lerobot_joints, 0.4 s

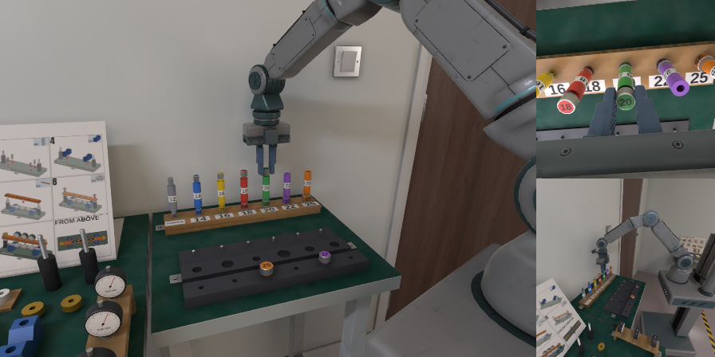R joints 5 43 10 83 -8 55 24, 651 11 121, 0 0 -100, -30 -95 0, 18. Torso joints 518. Base. Camera 12 471 392, 76 -55 -35, -59 -81 1
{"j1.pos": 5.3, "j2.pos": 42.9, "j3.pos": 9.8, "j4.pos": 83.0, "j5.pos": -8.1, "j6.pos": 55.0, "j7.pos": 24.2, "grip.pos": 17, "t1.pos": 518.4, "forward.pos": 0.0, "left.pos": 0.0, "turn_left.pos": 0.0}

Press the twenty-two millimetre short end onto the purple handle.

{"j1.pos": 5.3, "j2.pos": 42.7, "j3.pos": 9.8, "j4.pos": 82.9, "j5.pos": -8.0, "j6.pos": 55.2, "j7.pos": 24.1, "grip.pos": 37, "t1.pos": 518.6, "forward.pos": 0.0, "left.pos": 0.0, "turn_left.pos": 0.0}
